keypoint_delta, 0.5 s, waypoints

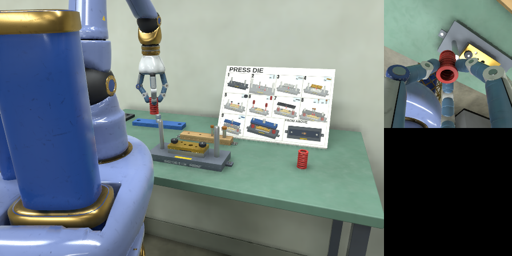R -137 264 1026, -1 100 0, 93 1 -36, 25, tips 0 -22 146, 18 10 147, -17 10 147. Base. Camera 469, -1 34 94, 100 3 0

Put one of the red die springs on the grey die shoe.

R517512496516501495490500505t500513495i482490490m517491491 B500500500
